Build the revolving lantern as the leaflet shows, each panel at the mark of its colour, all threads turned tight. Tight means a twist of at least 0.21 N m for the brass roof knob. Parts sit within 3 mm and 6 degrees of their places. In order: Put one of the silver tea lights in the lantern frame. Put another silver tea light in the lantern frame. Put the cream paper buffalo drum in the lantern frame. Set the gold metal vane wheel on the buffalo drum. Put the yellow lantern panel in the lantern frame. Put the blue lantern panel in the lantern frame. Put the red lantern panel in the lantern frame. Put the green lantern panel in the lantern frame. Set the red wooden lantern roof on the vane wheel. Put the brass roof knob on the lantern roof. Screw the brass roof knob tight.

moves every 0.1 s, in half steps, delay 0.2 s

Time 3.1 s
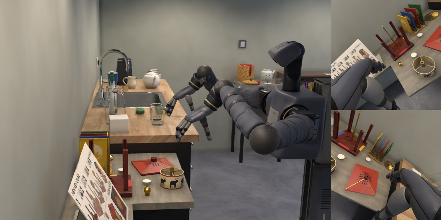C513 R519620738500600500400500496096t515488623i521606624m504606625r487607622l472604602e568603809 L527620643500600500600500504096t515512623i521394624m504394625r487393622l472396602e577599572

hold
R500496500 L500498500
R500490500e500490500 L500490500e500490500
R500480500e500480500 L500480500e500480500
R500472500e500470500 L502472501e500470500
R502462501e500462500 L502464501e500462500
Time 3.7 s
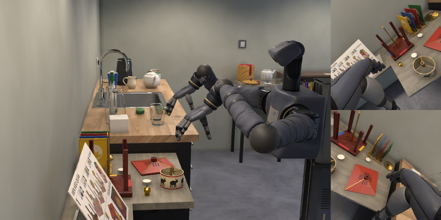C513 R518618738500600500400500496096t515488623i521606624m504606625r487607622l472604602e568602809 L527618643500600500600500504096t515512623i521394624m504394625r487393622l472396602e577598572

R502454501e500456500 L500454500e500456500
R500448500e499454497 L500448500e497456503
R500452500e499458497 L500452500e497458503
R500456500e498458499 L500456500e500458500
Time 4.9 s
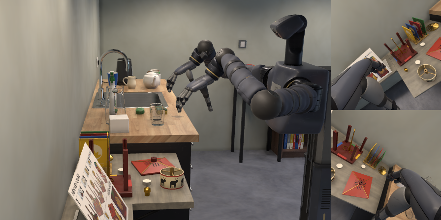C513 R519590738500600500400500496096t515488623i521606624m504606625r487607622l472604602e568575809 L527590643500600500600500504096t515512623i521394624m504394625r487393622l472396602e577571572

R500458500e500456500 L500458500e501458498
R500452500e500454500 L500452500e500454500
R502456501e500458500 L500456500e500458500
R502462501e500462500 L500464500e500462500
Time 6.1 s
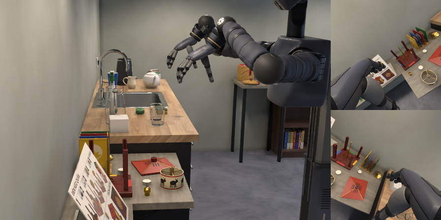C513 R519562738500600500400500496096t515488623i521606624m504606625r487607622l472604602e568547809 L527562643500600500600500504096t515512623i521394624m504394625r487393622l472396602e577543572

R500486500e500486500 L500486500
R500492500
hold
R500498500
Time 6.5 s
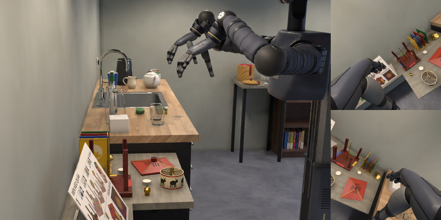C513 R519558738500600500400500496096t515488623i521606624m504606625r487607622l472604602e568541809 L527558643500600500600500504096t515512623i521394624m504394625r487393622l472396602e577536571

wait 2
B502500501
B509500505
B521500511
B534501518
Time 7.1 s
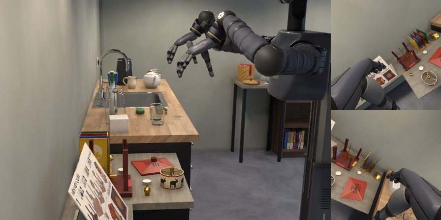C513 R519558738500600500400500496096t515488623i521606624m504606625r487607622l472604602e568541809 L527558643500600500600500504096t515512623i521394624m504394625r487393622l472396602e577536571

B545501524
B553501527
B559501529
R499500497 L499500497 B561502532
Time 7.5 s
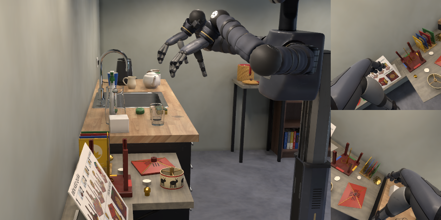C513 R504557731499600500400499491096t515488623i521606624m504606625r487607622l472604602e549541805 L518557637500600500600500509096t515512623i521394624m504394625r487393622l472396602e570536567

B561502532
B558502530
B553501526
B544501522
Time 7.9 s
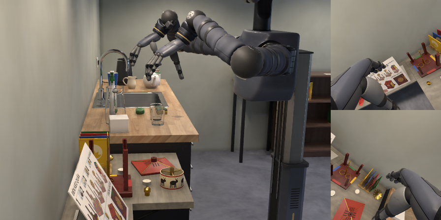C513 R474558715500600500402500482096t515488623i521606624m504606625r487607622l472604602e513541793 L496558623500600500598500518096t515512623i521394624m504394625r487393622l472396602e556536559

B534501517
R509496505 L509496505 B522501512
B510500505
hold
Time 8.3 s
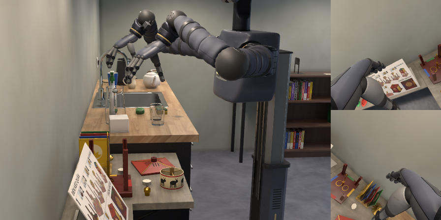C513 R452558701501600500403501475096t515488623i521606624m504606625r487607622l472604602e487541782 L481558610501600500597499525096t515512623i521394624m504394625r487393622l472396602e547536552

hold
hold
hold
hold
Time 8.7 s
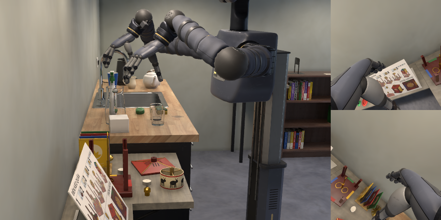C513 R452558700500600500403500474096t515488623i521606624m504606625r487607622l472604602e484541781 L481558610500600500597500526096t515512623i521394624m504394625r487393622l472396602e545536551

hold
hold
hold
hold
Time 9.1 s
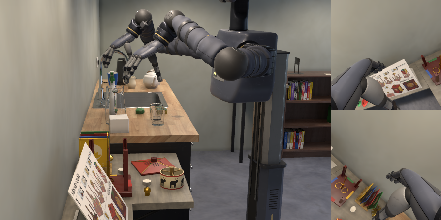C513 R451558700500600500403500474096t515488623i521606624m504606625r487607622l472604602e484541781 L480558609500600500597500526096t515512623i521394624m504394625r487393622l472396602e545536551

hold
Lr500501500
Li501500500m501500500r500518501l500505503
Li502500500r501548490l503533506
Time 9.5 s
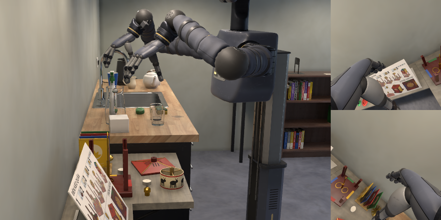C513 R451558700500600500403500474096t515488623i521606624m504606625r487607622l472604602e484541781 L481558610500600500597500526096t515512623i521394624m504394625r487393622l472396602e545536551

Li502500500m502500500r502562461l507560489
Lr502543450l507557460
Lr501517458l502529455
Ll500505470
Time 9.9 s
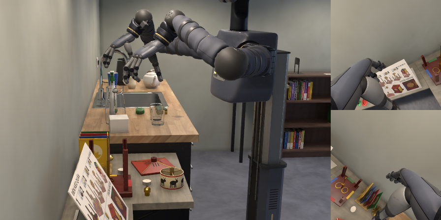C513 R451558700500600500403500474096t515488623i521606624m504606625r487607622l472604602e484541781 L481558610500600500597500526096t515512623i523395624m505394625r488443609l476432607e545536551

Lr500500494l500498489
L500502500t500497501i501506501m500503500r501500498l501499496
L501516509502506501500t500489501i501515501m500512500
L503536522504512499500t500489501i500514501m500512500r500500499
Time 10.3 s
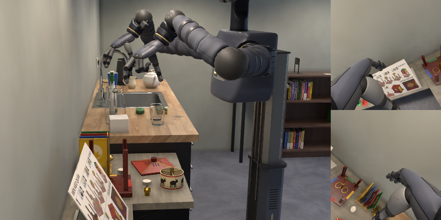C513 R451558700500600500403500474096t515488623i521606624m504606625r487607622l472604602e484541781 L481558610500600500597500526096t515512623i523394624m506394625r489460567l478461561e545536551

L502558535507518498500t500487500i500511500m500512500
L501576543511524500500t500489500i500511500m500512500
L503588550513526500500t500488500i500509500m500512500
L505590551511528500500t500494500i500504500m500505500
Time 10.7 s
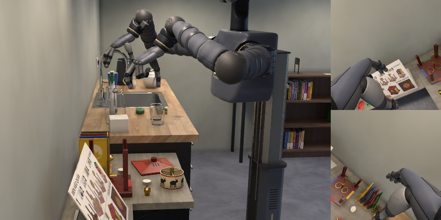C513 R451558700500600500403500474096t515488623i521606624m504606625r487607622l472604602e484541781 L481565614501600503598499518076t515500624i524410626m506407625r490460566l479461560e545540551

L505590551511528500500t500496500i500502500m500505500
L502590552513528500500t500499500m500501500e506544502
L502590552513528500500t500492499i500505499m500505499r500500498l500500499
L502590552511528500500t500499500i500501500m500501500r500499500l501500500
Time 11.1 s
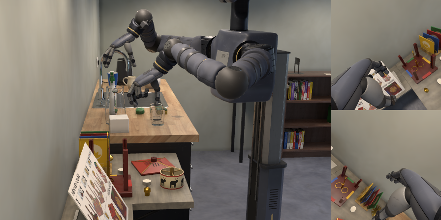C513 R451558700500600500403500474096t515488623i521606624m504606625r487607622l472604602e484541781 L482584625503599511600497497057t515490624i524418626m506417625r490460566l479461560e546551551

L502590552511528500500t500492500i500504500m500505500r500500499l500500499
L502590552513528500500t500502500i500498500m500499500r500500501l500500501
L501590549513526500500
L501592549513526500500
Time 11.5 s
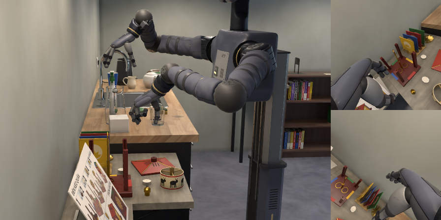C513 R451558700500600500403500474096t515488623i521606624m504606625r487607622l472604602e484541781 L482604637507598518597498476049t515485624i524421625m506421625r490460566l479461559e545562553

L503592550511528500500t500501500e485542524
L503590550511528500500e481538527
L501590549513528500500e480538531
L500592551513528500500
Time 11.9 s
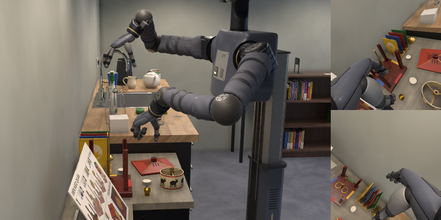C513 R451558700500600500403500474096t515488623i521606624m504606625r487607622l472604602e484541781 L483624648512596525590500457052t515487624i524420625m506419625r490460566l478461560e543572558

L501590549511526500500
L503590550511526500500
L503592550511526500500
L502590548511524500500
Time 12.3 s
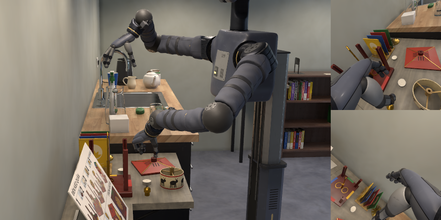C513 R451558700500600500403500474096t515488623i521606624m504606625r487607622l472604602e484541781 L483643659518594530579505439052t515487624i524420625m506419625r490460566l478461560e538580566

L499582542506516500500
L501572537
L504554525
L502536513
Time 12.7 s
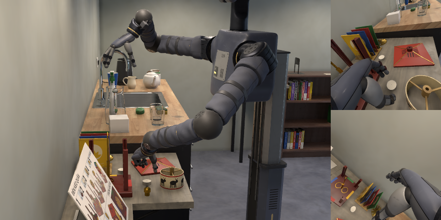C513 R451558700500600500403500474096t515488623i521606624m504606625r487607622l472604602e484541781 L484662669524591533568509427052t515487624i524420625m506419625r490460566l478461560e533590578

L501518504
hold
hold
hold
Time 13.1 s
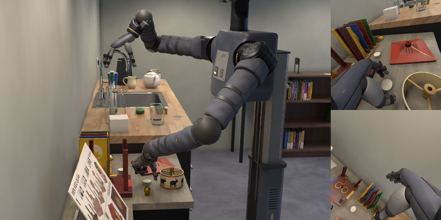C513 R451558700500600500403500474096t515488623i521606624m504606625r487607622l472604602e484541781 L484671673524591533568509427052t515487624i524420625m506419625r490460566l478461560e533595583

L491508507
L484516513
L484516513
L488512509
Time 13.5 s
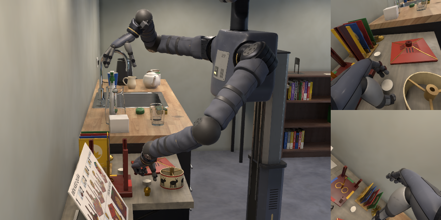C513 R451558700500600500403500474096t515488623i521606624m504606625r487607622l472604602e484541781 L483672674524591533568509427052t515487624i524420625m506419625r490460566l478461560e533596584

L495514502
L500520500t500496500i500504500m500504500e501508509
L500518500t500488500i500512500m500511500e502506507
L500512500m500511500e502504505
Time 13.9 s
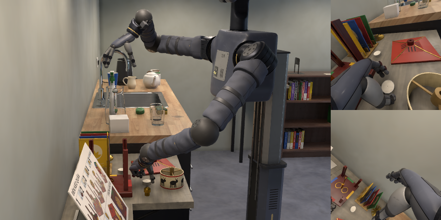C513 R451558700500600500403500474096t515488623i521606624m504606625r487607622l472604602e484541781 L481675676524591533568509427052t515486624i524420625m506419625r490460566l478461560e532598589

Lt500496500i500501500m500501500r500500499l500500499
L500502500t500492498i499502499m500502499r500500497l500500498
L500502500499500502500t501486497i499505499m500506498l501500497
L500500500t501485497r500500497
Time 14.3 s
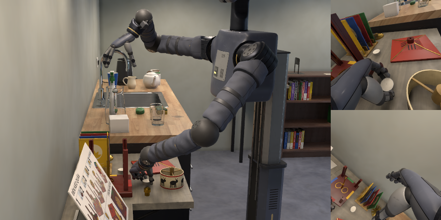C513 R451558700500600500403500474096t515488623i521606624m504606625r487607622l472604602e484541781 L481678676524591533568509427035t515478624i524428625m506427625r490460566l478461560e532599590

Lt501486497i500507499m500509498r500500497l501499497
Lt500491498i500504499m500507498r500500497
Lr500500497l500500498
Lr500500497l500500498
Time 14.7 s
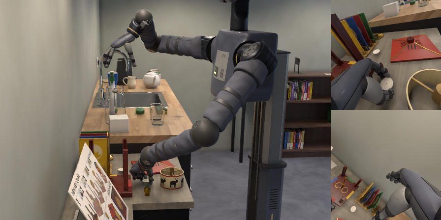C513 R451558700500600500403500474096t515488623i521606624m504606625r487607622l472604602e484541781 L481678676523592533568509427030t516474624i524431625m506427625r490460562l479460556e532599590

L500496500l500500498
L501480498r500499497l500499498
L501456498
L498428499500496500500
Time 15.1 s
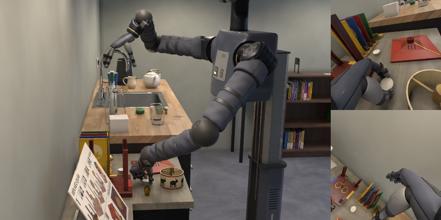C513 R451558700500600500403500474096t515488623i521606624m504606625r487607622l472604602e484541781 L481677676523592533568509427030t516475624i524432624m506427625r490460559l478460553e532599590

L498408499502490501500t500491498i499502500m500508498r500499499l500499498
L490400492502480501500t500490498m500509498
L481400487503472499500t500488498i500502500m500510498r500498499
L471402481503466499500t500486496i500503499m500510497
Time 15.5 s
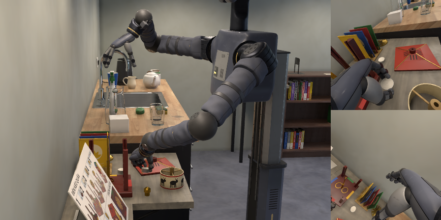C513 R451558700500600500403500474096t515488623i521606624m504606625r487607622l472604602e484541781 L480661675521592535572510431029t516474624i523434624m506427625r490459557l478459551e530591582

L462406475502464501500
L456410473502464501500t500487497i500504499m500511497r499499500e511490481
L453412472502464501500t500488497
L447416470500466500500
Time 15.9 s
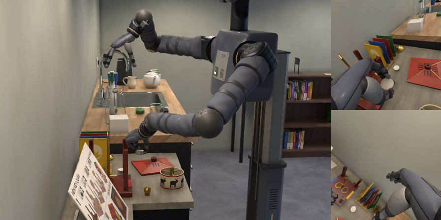C513 R451558700500600500403500474096t515488623i521606624m504606625r487607622l472604602e484541781 L473640671511591540586511451028t516474624i523434624m506427625r490457556l478458551e533587574

L443420469500472500500i499502499m500510497
L440422465502484501500t499489498i499502500
L437428464m500509498
L433438463
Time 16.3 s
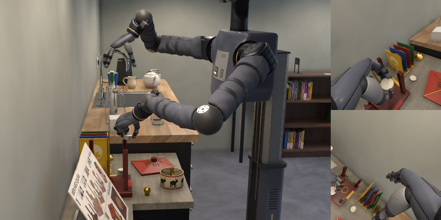C513 R451558700500600500403500474096t515488623i521606624m504606625r487607622l472604602e484541781 L461622664501591542595512471028t516474624i524435624m506428625r490457556l478458551e532583572

L435456463t500490498i500501500m500508498
L447488470t500492498m500507498
L461524479t499494499i500499500e488496509
L481564489t499495499m500506498l501500501e498516512
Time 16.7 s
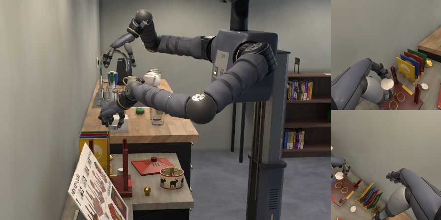C513 R451558700500600500403500474096t515488623i521606624m504606625r487607622l472604602e484541781 L447611656501591542595512472028t516474624i523435625m506427626r490457556l478458551e527574571

L493590495r500501501
L501604498500498500500t499495499l501501502
L500604500r500501502
L500604500
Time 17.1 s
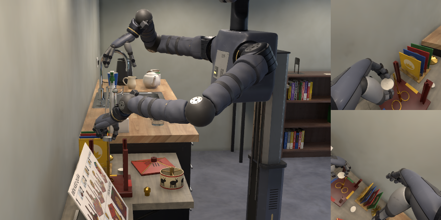C513 R451558700500600500403500474096t515488623i521606624m504606625r487607622l472604602e484541781 L443625654501591542595512472030t515475624i523434625m506428626r490457557l478458551e526577574

L500602500t500494499
L502594501r500500499
L502580501e497522526
L501558498e495512519
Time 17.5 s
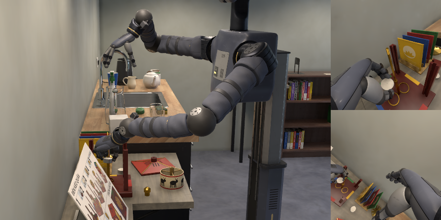C513 R451558700500600500403500474096t515488623i521606624m504606625r487607622l472604602e484541781 L443648654501591542595511473030t515475624i523434625m506428626r490458558l479459553e528587580

L498536499e497510514
L500518500e499508508
Le501502503
hold
